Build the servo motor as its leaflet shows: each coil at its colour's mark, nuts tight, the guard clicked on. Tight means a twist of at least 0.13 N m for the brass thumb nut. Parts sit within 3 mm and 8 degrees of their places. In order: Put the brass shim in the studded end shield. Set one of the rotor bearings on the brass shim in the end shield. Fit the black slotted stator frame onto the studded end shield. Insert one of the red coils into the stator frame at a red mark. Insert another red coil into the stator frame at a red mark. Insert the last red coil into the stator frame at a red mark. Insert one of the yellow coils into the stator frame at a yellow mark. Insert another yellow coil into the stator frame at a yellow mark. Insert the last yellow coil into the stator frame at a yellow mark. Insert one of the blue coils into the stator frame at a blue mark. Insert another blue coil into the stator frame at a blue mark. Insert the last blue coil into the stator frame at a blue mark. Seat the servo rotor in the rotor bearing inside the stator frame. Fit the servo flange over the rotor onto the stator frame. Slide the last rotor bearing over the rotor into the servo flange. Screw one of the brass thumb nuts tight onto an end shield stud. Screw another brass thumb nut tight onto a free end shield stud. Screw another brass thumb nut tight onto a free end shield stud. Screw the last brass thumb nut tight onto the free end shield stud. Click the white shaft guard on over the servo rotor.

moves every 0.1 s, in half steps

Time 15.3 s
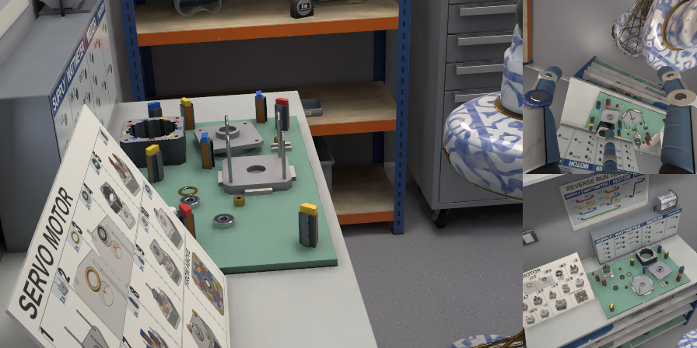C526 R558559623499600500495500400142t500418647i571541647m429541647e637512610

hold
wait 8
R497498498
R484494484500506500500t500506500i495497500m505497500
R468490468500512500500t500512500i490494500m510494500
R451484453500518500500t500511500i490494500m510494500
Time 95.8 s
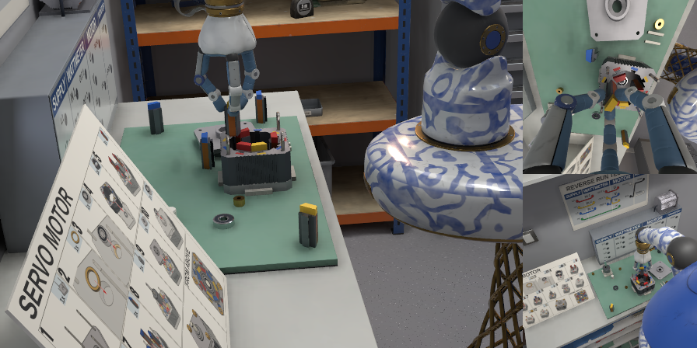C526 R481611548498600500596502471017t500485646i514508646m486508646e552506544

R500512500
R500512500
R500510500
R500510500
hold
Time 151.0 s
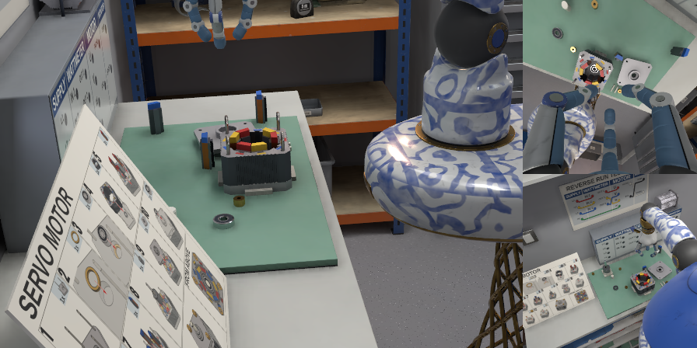C526 R477584556500600501497499600041t500471647i524514647m475514647e558505545

R441524514498452503500
R455540511499460502500
R475558507499472502500
R492580502499486502500
R498600499
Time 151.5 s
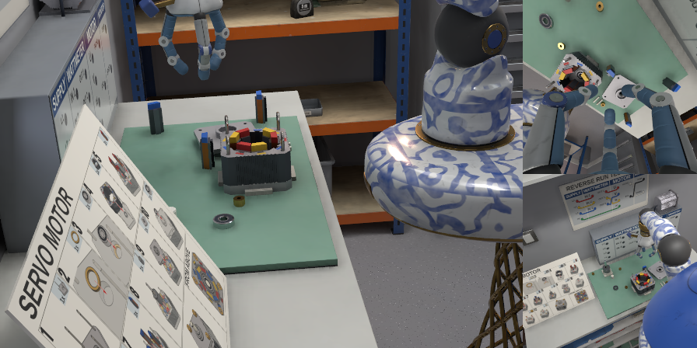C526 R469597558500600501471499596041t500471647i524514647m475514647e545509541

R500608500
R502604501e460524481
R502586501
R502562501
R502532501
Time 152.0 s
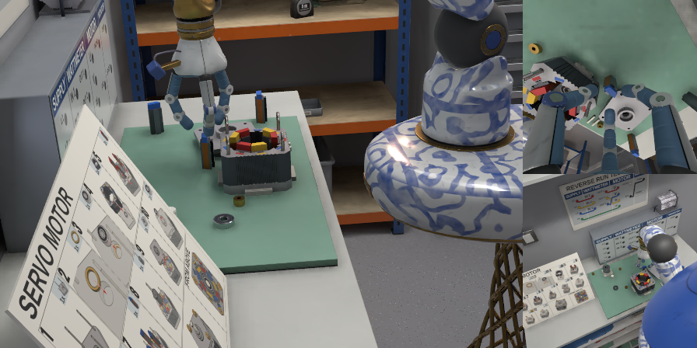C526 R469622559500600501471499596041t500471647i524514647m475514647e535515537

R501510498
R501500498
hold
R500502500t500503500i497498500m503498500
R500514500t500506500i495497500m505497500
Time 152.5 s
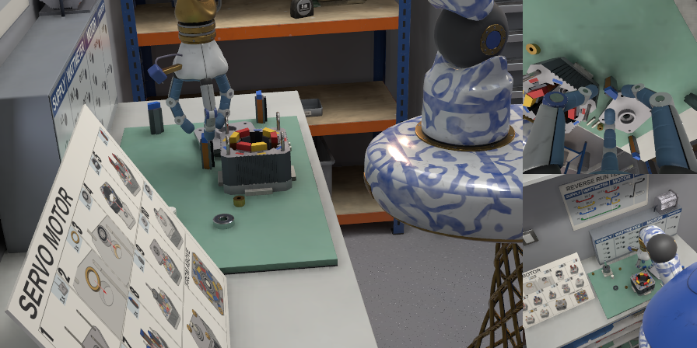C526 R469624559499600501471499596039t500473647i523514647m476514647e534515537

R500528500
R500530500500498500500t500506500i495497500m505497500
R500524500t500506500i495497500m505497500
R502512501t500506500i495497500m505497500
Rt500506500i494497500m505497500
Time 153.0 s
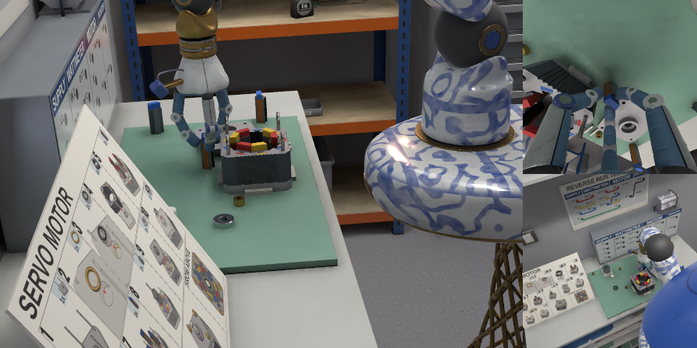C526 R469629559499600501470499595022t500482647i516510647m483510647e531518537

R500500500t500501499i494497499m505497499
Rt500505498i494496497m506497497
Rt500511494i486492491m514492491
Rt500518491i479488486m521488486
Rt500518491i479488486m522487486
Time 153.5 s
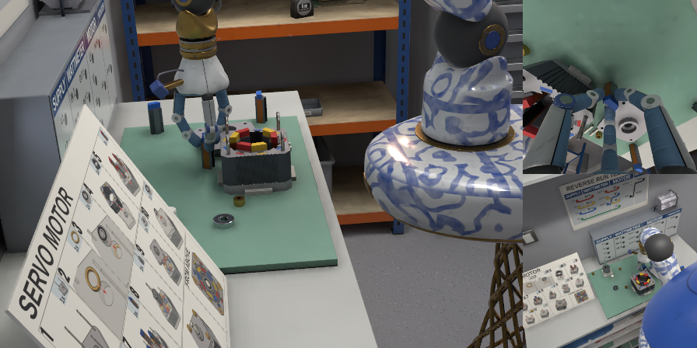C526 R469630559499600501470499595018t500483646i514508646m485509646e531518537

hold
hold
R500494500m521487487
R500488500
R500470500500502500500
R500448500500506500500
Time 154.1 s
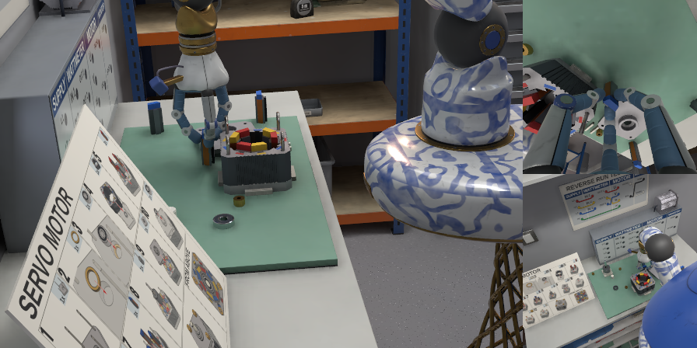C526 R469627558499600501471499596017t500484646i513508646m485509646e533517537

R503420499500514500500
R504402498500524500500
R507404495500530500500
R512420491500530500500
R523450484501526498500
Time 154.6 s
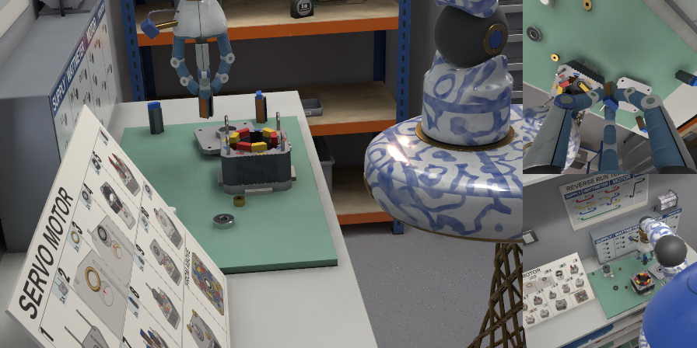C526 R470606558498600501489499599017t500484646i513508646m485509646e545510539

R537478475501524498500
R558494460500530500500
R576498449498536499500
R582498446498536499500i481489488m520486487
R577500450499532497500
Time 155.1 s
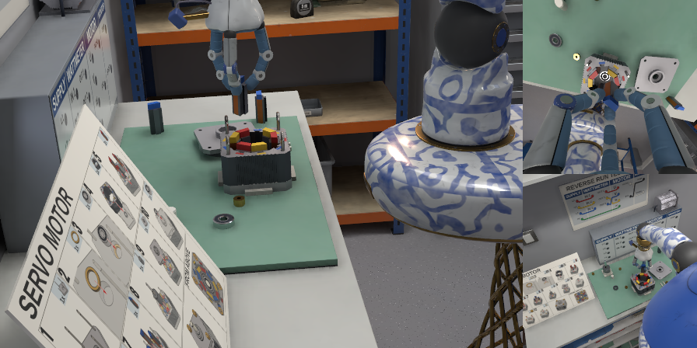C526 R487602546498600500520500598017t500484646i513508646m485509646e562504545

R559506462501524498500
R538514474501518498500
R520530486498512499500
R508540493498508499500
R504528498
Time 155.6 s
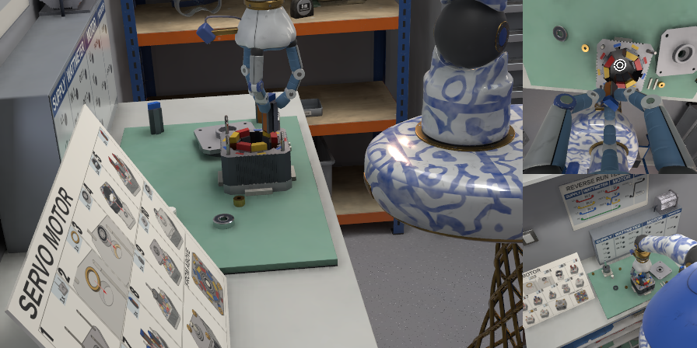C526 R496607540498600500535500594017t500484646i513508646m484509646e566503548

hold
hold
R499498502
hold
R497502501498498499500
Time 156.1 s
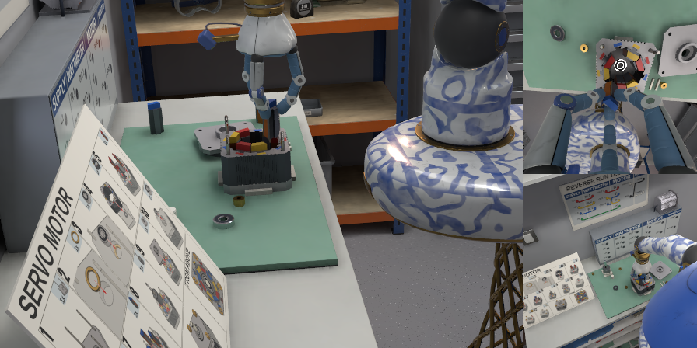C526 R497609540499600500536500593017t500484646i513508646m484509646e566503548

R496508502495498497500
R496512502497498498500
R499512502
R501512498
R501512498
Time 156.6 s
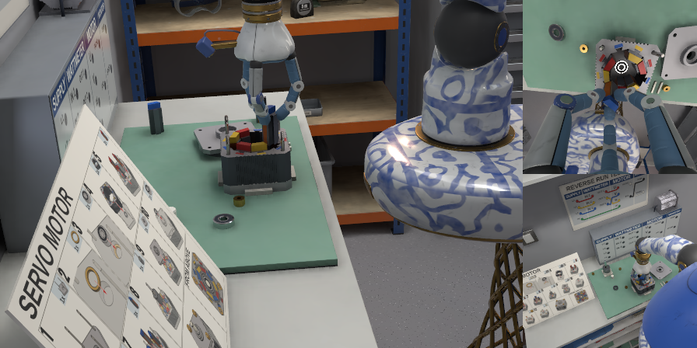C526 R496612540500600498534502594017t500484646i513508646m484509646e563504545

R500512500
R499508502
R500506500
hold
Rt499517491i481490489m520485487
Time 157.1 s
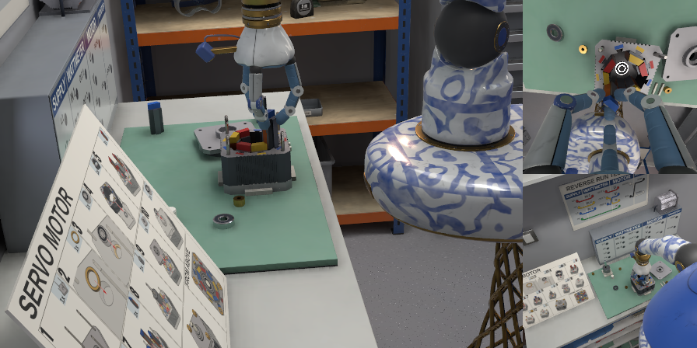C526 R496614540500600498534502594017t500484646i513508646m485509646e562504544

hold
hold
R503496499
R502490501
R500490500
hold
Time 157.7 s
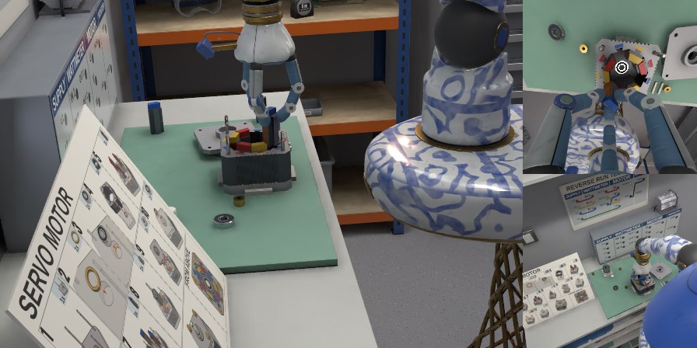C526 R496612540500600498534502594017t500484646i513508646m484508646e563504545

R500498500
hold
hold
R500500500500496500500
R498502499501494498500
R498504499
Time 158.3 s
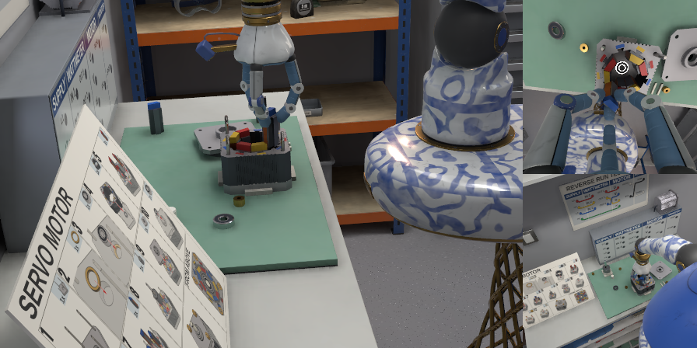C526 R496613540500600498532501595017t500484646i513508646m484508646e563504545

R500504500500498500500
R502506501
R500508500
Rt499517491i483489489
R500506500
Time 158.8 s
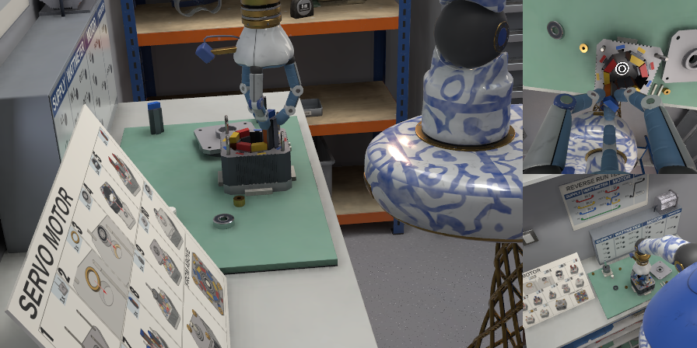C526 R496614540500600498531501595017t500484646i513508646m484508646e562504544

hold
hold
R501498498
R501492498
R500492500
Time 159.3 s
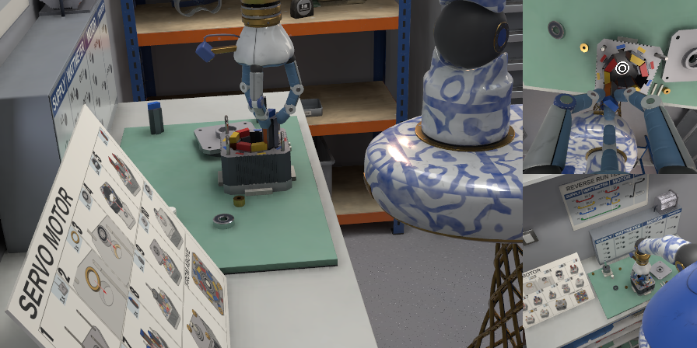C526 R496613540500600498531501595017t500484646i513508646m484508646e562504544

Rt499517492m521486486
Rt499517491i483489490
R500498500t499517491
Rt499517491
Rt499517491i483489490
R500500500498502499500t499517491
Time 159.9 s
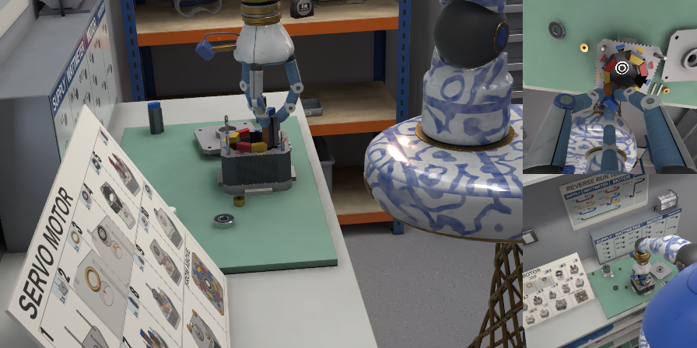C526 R496613540500600498531501595017t500483646i513508646m484508646e563504545

R500502500t499517491
R499504502t499517491
R500506500t499517491i484489490m522486486
R500508500t499517491
R500506500t499517491
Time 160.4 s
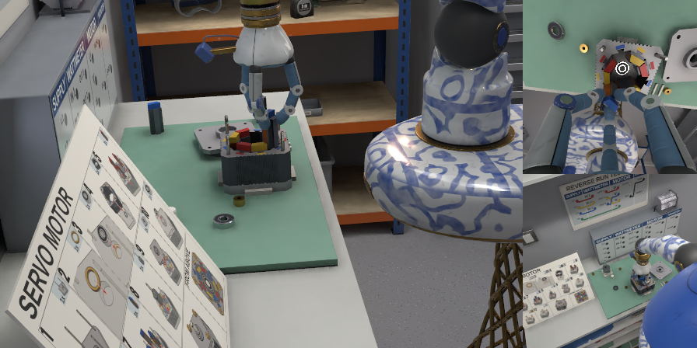C526 R496614540501600498532502595017t500484646i513508646m484509646e562504544

Rt499517491
Rt499517491
Rt499517491
Rt499517491
R501498498t498517491
R501490498t498517491
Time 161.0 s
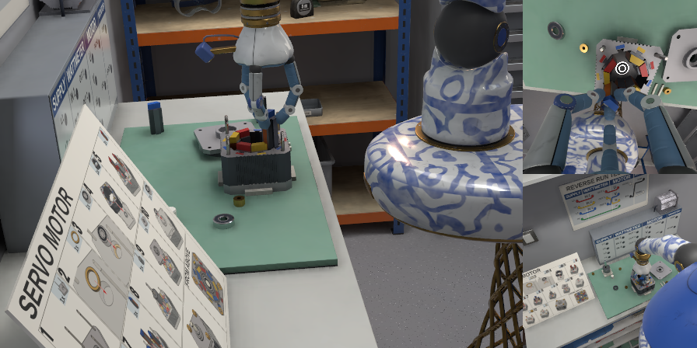C526 R496613540501600498532502595017t500484646i513508646m484509646e562504544

Rt498517491
Rt498517491
R500498500t498517491
Rt498517491
Rt498517491
R502500501501502503500t498517491m521485486
R503500499502504504500t498517491
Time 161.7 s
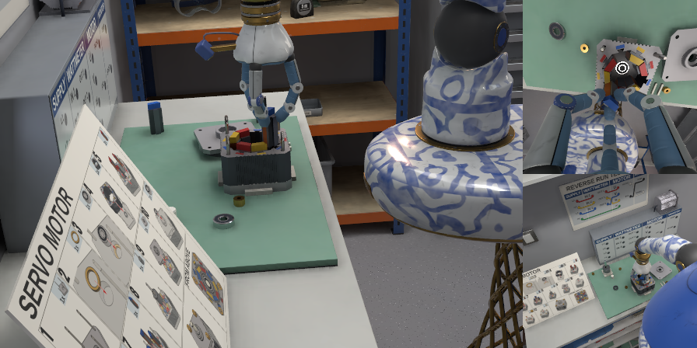C526 R496613540500600498533502595017t500484646i513508646m484509646e563504545

R503502499t498517491
R501504498t498517491
R500506500t498517491
R500508500t498517491i484490491
Rt498517491
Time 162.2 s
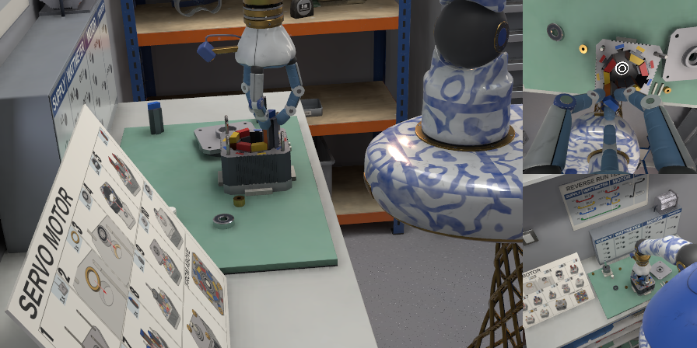C526 R496614540499600499534501594017t500484646i513508646m484509646e563504545

Rt498517491
Rt498517491
Rt498517491
R502504501t498517491
R502498501t498517491
R502492501t498517491
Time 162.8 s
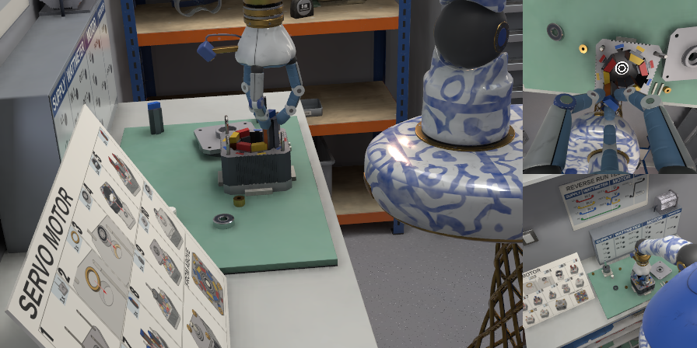C526 R496614540499600499534502594017t500484646i514508646m485509646e563504545

R500492500t498517491
R500494500t498517491
Rt498517491
Rt498517491i484490490
Rt498517491
R500500500501500503500t498517491
R500502500502500504500t498517491i485490491
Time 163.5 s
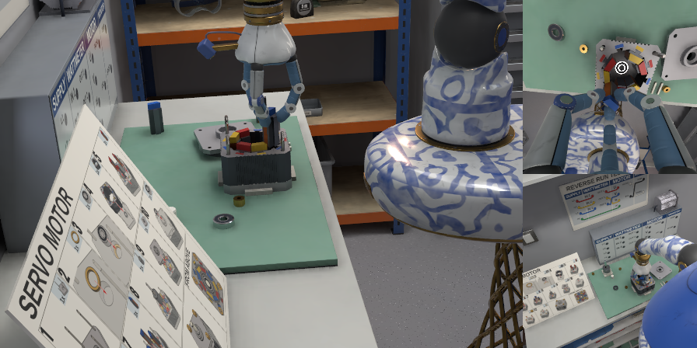C526 R496613540498600499534502594017t500484646i514508646m485509646e564504546

R500502500t498517491
R500502500t498517491
R500506500t498517491
R500508500t498517491
R500506500t498517491
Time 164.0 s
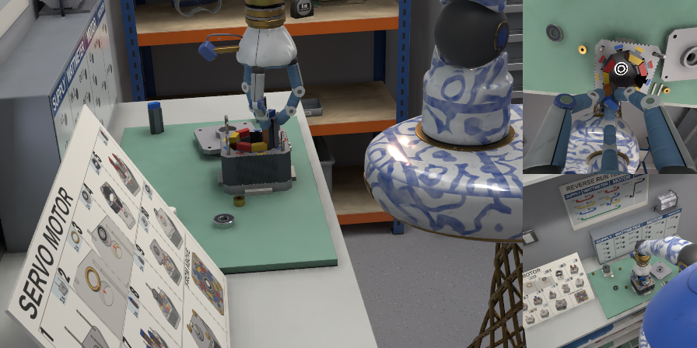C526 R496614540497600500534501594017t500484646i514508646m485509646e564504545

Rt498517491
Rt498517491
Rt498517491
R501504498t498517491
R501498498t498517491
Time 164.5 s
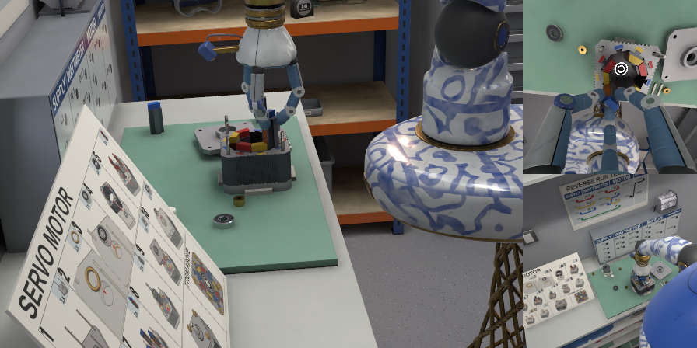C526 R496614540498600500534501594017t500484646i514508646m485509646e564504545

R500492500t498517491
R500492500t498517491
R500494500t498517491
Rt498517491
Rt498517491
Rt498517491
Rt498517491
R502500501502500501500t498517491
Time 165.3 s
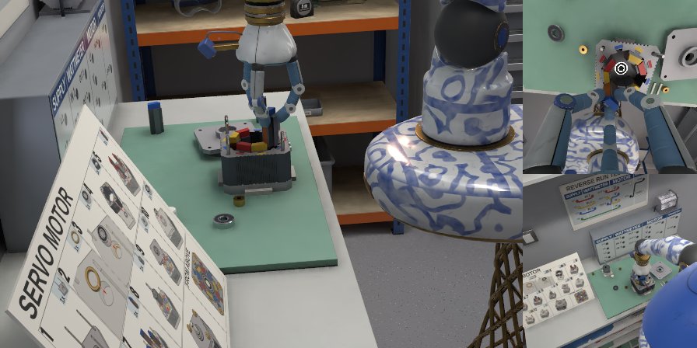C526 R496613540498600500534501594017t500484646i514508646m485509646e564503546

R502502501t498517491
R500502500t498517491
R500502500t498517491
R500504500t498517491i485491491
R500506500t498517491
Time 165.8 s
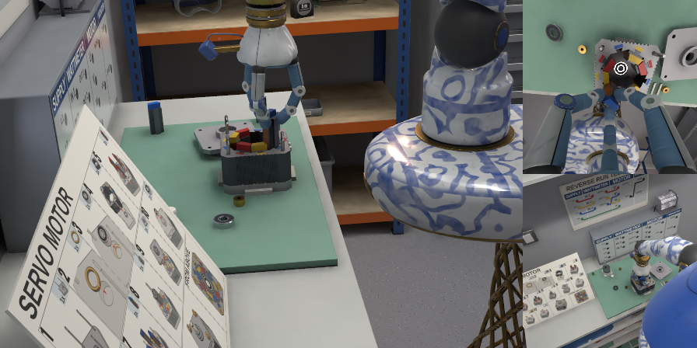C526 R496614540497600501534500594017t500484646i514508646m485509646e564504546

R500506500t498517491m520484486
Rt498517491
Rt498517491
Rt498517491
Rt498517491
R500500500t498517491
R500512500t498517491
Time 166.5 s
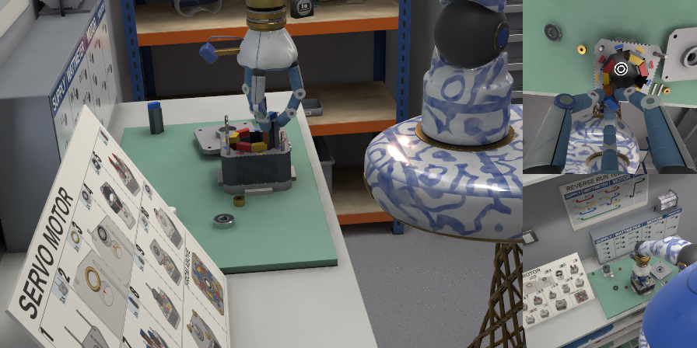C526 R496615540497600501534500594017t500484646i514508646m485508646e564504545

R500522500t498517491
R500524500t498517491
R500520500t498517491
Rt498517491
R500502500t498517491
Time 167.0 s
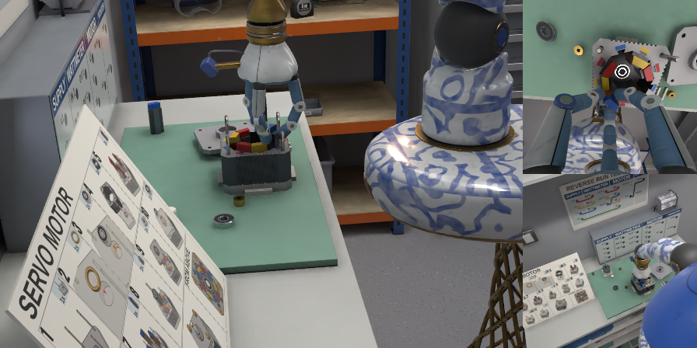C526 R496620540497600501534500594017t500484646i514508646m485508646e560505542

Rt498517491
Rt498517491
Rt499513494i488493494m516488491
R500500500t500504498i496497498m506496497
R500502500t500499500i501500500m499500500
Rt500499500i501501500m499500500
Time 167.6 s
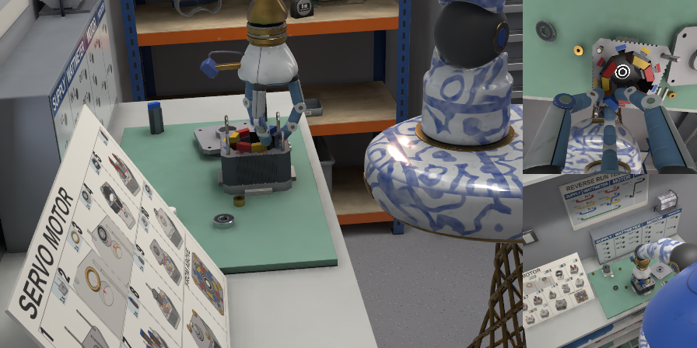C526 R496620540497600501534500594021t500482646i515509647m483509647e560505542

Rt500499500i501501500m499501500
Rt500498499i502501499m499501499
R500496500t500494500i506503500m496503500
R500482500t500491500i509505500m493504500
R498470503
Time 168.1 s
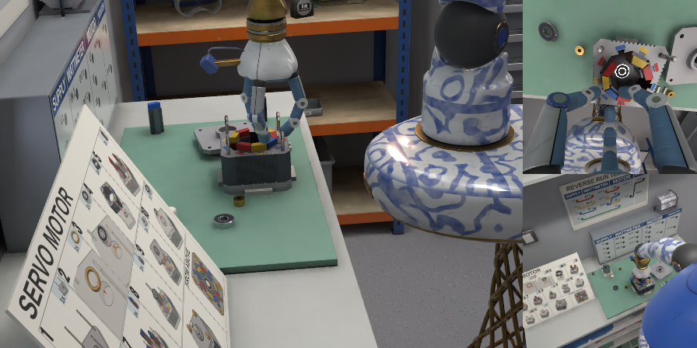C526 R496619540497600501534500594031t500477646i520511647m480512647e561504543

R486468517500496500500t500495500
R468476535500492500500
R448484553500484500500m499501500e465508477
R437490570500478500500
R427496578500472500500
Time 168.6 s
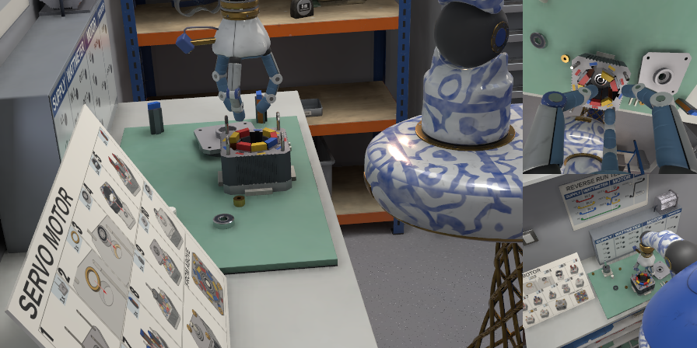C526 R484613553497600500521500598041t500472646i524514647m475514647e556506541

R425498581501470498500
R427500582503466499500
R428500581502464501500
R428500581501464503500
R425500581501464503500
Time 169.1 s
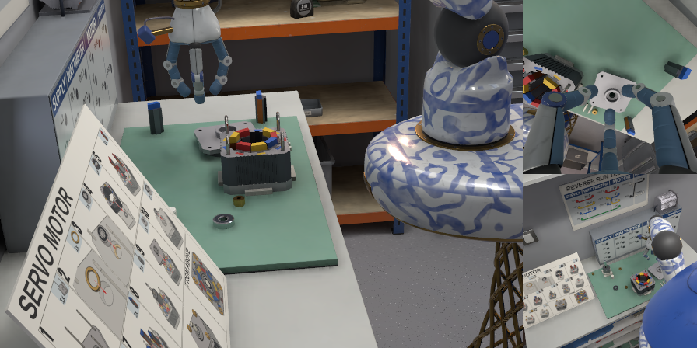C526 R465613575499600501489499599041t500472646i524514647m475514647e534514542

R426500580502464501500
R426502580502466501500
R427506578501470503500
R431512576499472502500
R442524564500478500500
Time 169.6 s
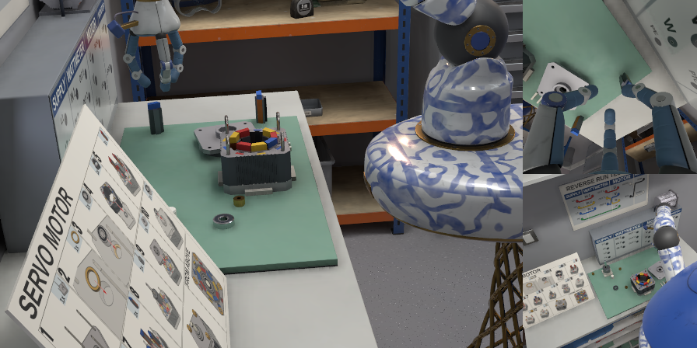C526 R448614594500600501463499593041t500472646i524514647m475514647e515529554

R458534545502484501500
R475540523501490503500
R491538508
R499524502
R500508500
